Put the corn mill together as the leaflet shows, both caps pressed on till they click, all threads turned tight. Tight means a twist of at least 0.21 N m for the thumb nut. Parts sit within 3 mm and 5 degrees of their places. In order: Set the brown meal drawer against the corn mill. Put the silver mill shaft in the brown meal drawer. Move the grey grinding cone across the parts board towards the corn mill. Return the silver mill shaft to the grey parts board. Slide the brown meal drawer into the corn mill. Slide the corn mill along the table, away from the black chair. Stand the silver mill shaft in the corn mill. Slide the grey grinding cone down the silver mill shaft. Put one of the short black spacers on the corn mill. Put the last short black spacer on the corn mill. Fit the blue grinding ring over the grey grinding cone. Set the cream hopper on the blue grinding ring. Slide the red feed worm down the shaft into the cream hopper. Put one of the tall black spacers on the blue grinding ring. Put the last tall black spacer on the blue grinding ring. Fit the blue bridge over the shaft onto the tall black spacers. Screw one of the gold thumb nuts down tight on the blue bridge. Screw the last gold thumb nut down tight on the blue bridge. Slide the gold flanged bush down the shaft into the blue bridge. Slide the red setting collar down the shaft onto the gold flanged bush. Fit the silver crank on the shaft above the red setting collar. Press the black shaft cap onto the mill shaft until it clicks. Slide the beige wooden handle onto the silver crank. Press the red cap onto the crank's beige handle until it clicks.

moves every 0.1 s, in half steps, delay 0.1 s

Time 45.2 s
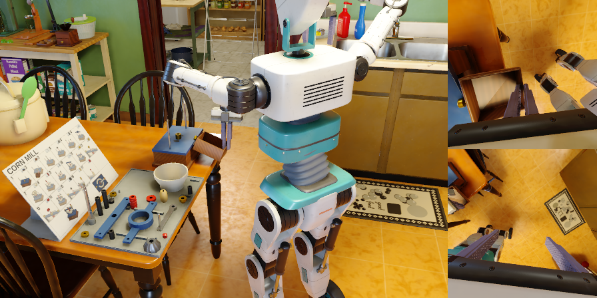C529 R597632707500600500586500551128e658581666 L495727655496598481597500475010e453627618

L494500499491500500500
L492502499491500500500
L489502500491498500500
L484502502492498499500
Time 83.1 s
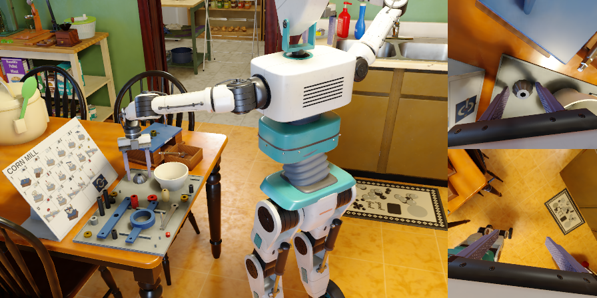C529 R597632707500600500586500551128e658581666 L405739619506597477597500525072e432641575

L503444503
L507446505501498498460
L508464508506494492460
L509484508511490485460
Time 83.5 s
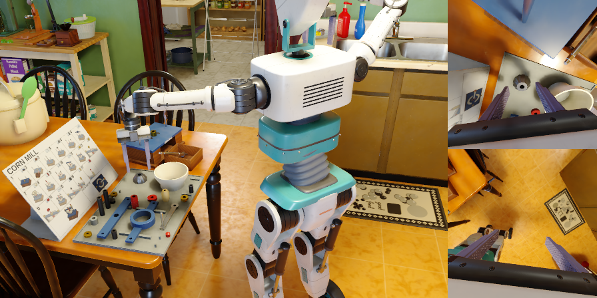C529 R597632707500600500586500551128e658581666 L406729620506597477597499525072e431635572

L512494507516486479500
L513494510519484478463
L512492512521482476500
L513490515521482476500
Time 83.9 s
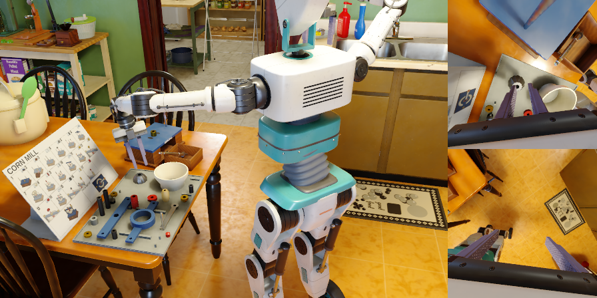C529 R597632707500600500586500551128e658581666 L408726622522597489593483533032e431636569

L513492515521482476500
L513492515521482476500
L513490515521484476500
L514490517521484476500
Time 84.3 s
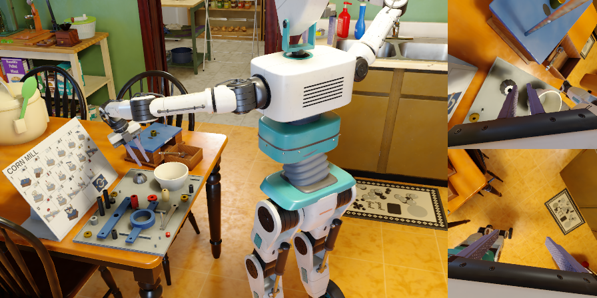C529 R597632707500600500586500551128e658581666 L411724625539592509583461541025e431638565

L513490516521482476500
L513490515519482476500
L513488515519484476500
L513488516521484476500e504512491
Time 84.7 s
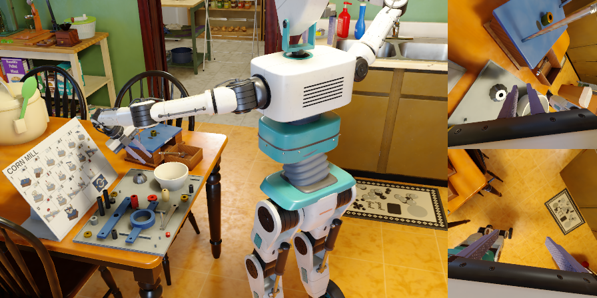C529 R597632707500600500586500551128e658581666 L414722629552581528568441543025e432642562

L511488516521482476500
L511488516521482476500
L511488516521482476500
L510488513519482476500e507534490
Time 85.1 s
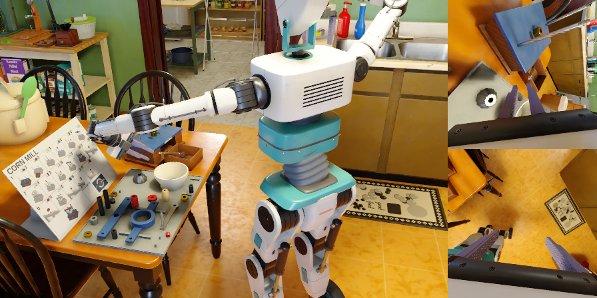C529 R597632707500600500586500551128e658581666 L417719632560565547551424540025e433646560

L506490511519484478500e511538490
L508494512517486481500e510536491
L513502515512492488500e509528495
L518514519e508522501
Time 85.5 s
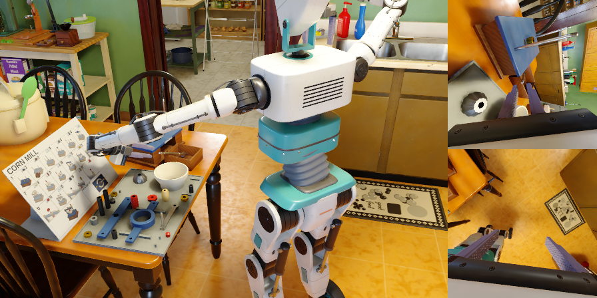C529 R597632707500600500586500551128e658581666 L418717635562547563533412533025e435653558

L519520521e508520501
L519522517500500500500e508518501
L511514509
hold
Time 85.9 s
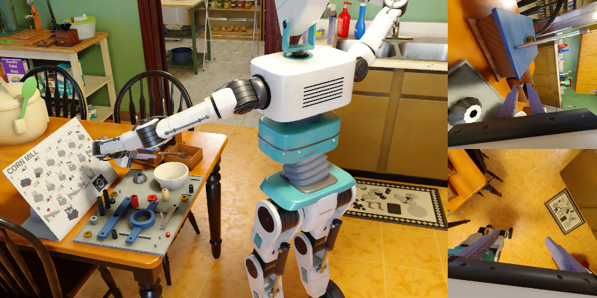C529 R597632707500600500586500551128e658581666 L422721639563544564531410532025e436658558

hold
L511508514
L524516526e509520500
L528520530
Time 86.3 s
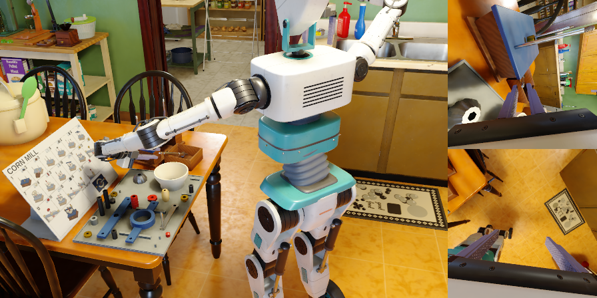C529 R597632707500600500586500551128e658581666 L424722640562544564531410532025e437658559

L528520525
L524516521e508516501
L515512515e508516501
L508506508
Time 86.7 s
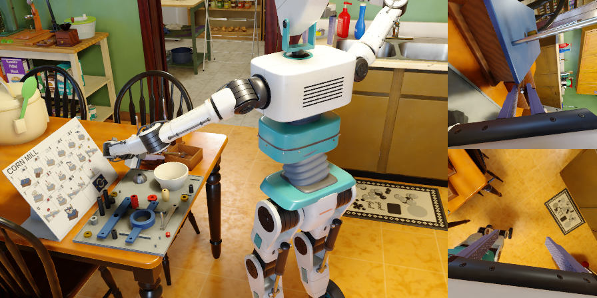C529 R597632707500600500586500551128e658581666 L429726646563544564531410532025e438663559

hold
hold
L498500499500498500475
hold
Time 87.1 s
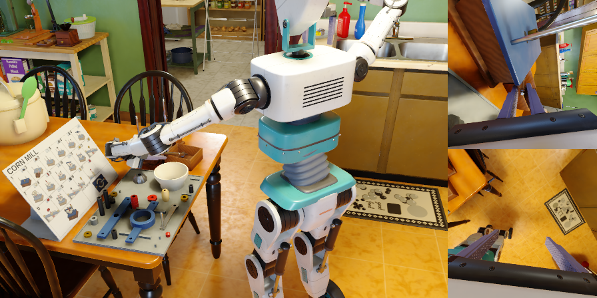C529 R597632707500600500586500551128e658581666 L430726647562544564531410532025e439664559

hold
hold
hold
L500500500
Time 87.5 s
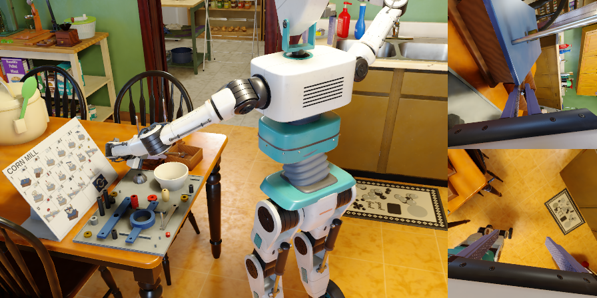C529 R597632707500600500586500551128e658581666 L430726647562544565531410532012e439664559

hold
hold
L497486497
L493470495
L493452495
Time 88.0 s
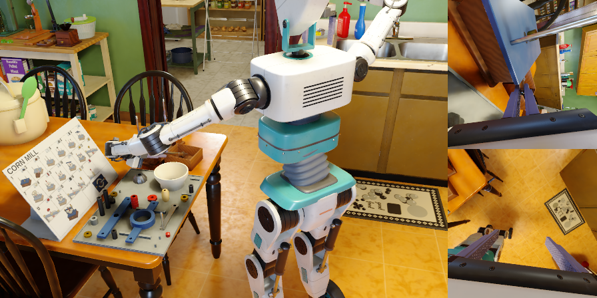C529 R597632707500600500586500551128e658581666 L430725647562545565531411532011e439663558

L497438497
L498428495
L496422494
L489422484
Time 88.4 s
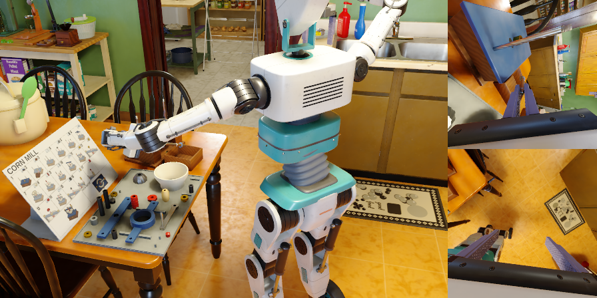C529 R597632707500600500586500551128e658581666 L429711646562545565531411533011e437657552

L485430474498500499500
L478446464489492504500
L473462456479486508500
L466468442474482510500
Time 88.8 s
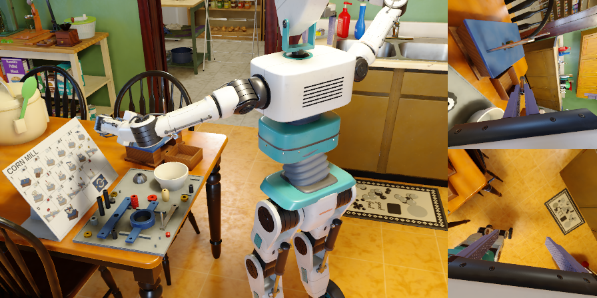C529 R597632707500600500586500551128e658581666 L425698639558551564532414539011e436648544

L461468430472482510500
L457466424472482510500
L457466424472482510500
L457466424471482511500
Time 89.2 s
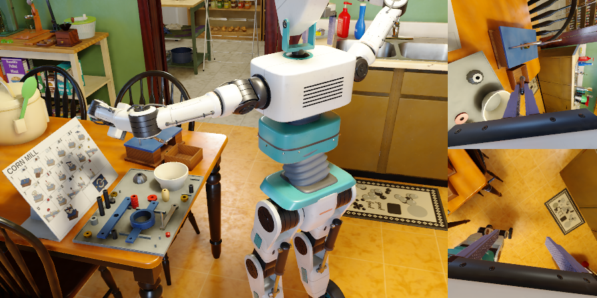C529 R597632707500600500586500551128e658581666 L416691624544568558531428561011e437634532

L457466424471482511500
L457466424471482511500
L457466423471482511500
L457470424473482512500
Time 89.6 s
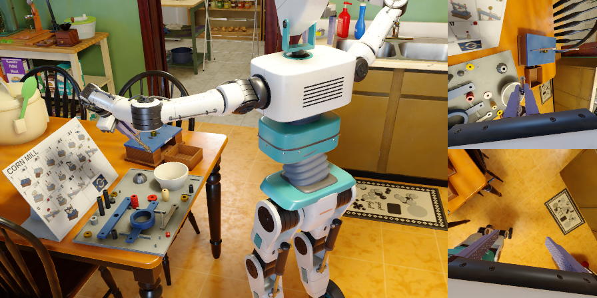C529 R597632707500600500586500551128e658581666 L407684607530584546527446580011e441625525

L457476423473482512500e512488481
L454484415474482510500e511490485
L449490408476482509500e510486487
L445498400476484509500e508482491
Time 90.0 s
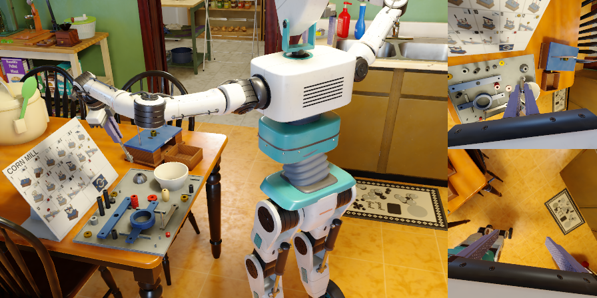C529 R597632707500600500586500551128e658581666 L397679589517594531519466592011e444621521

L444504399476486511500
L446508398474484510500
L445508400474484510500
L447508402476484511500
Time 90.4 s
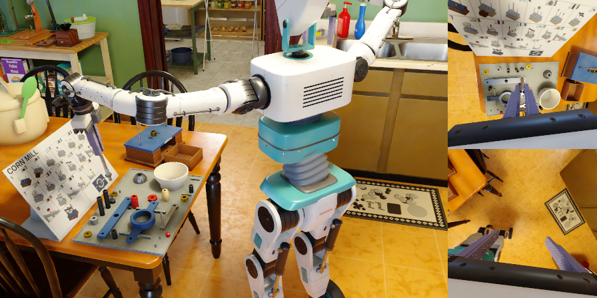C529 R597632707500600500586500551128e658581666 L387680570508598517510483598011e446617520

L453512412478486510500
L468526438484490506500
L482544466492496503500
L491548485
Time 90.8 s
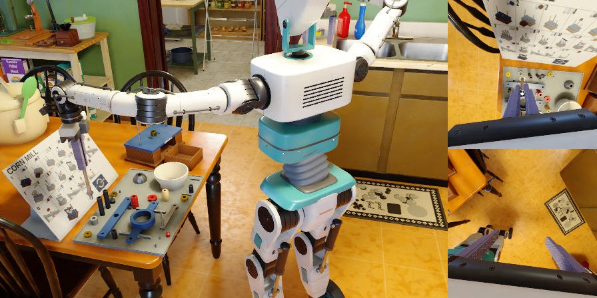C529 R597632707500600500586500551128e658581666 L377685550501600501500499600011e445617520

L498540495
L500524500
hold
hold
